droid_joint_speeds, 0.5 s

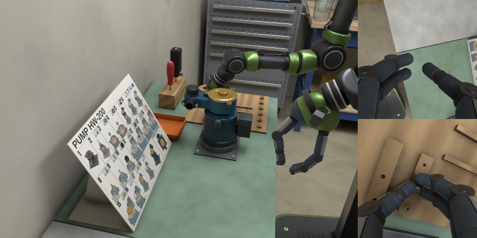R joints -8 2 91 -5 -64 166, 506 -202 34, -14 -27 -95, -93 -30 22, 2, tips 0 -11 146, 12 7 146, -12 9 147. L joints 49 -6 138 43 -92 115, 399 457 293, 34 25 -91, 87 -45 20, 13, tips 0 15 145, 12 -14 147, -12 -15 147. Torso joints 723. Base. Camera 590 1042 740, 5 -85 -52, -100 -7 2

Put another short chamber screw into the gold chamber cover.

[-0.12, 0.04, 0.49, 0.02, -0.53, -0.06, 1.00, 0.000, 0.000, 0.000, 0.000, 0.000, 0.000, 0.000, 0.000, 0.000, 0.00, 0.00, 0.00, 0.00, 0.00, 0.00, 0.90, 0.000, 0.000, 0.000, 0.000, 0.000, 0.000, 0.000, 0.000, 0.000, 0.000, 0.000, 0.000, 0.000]
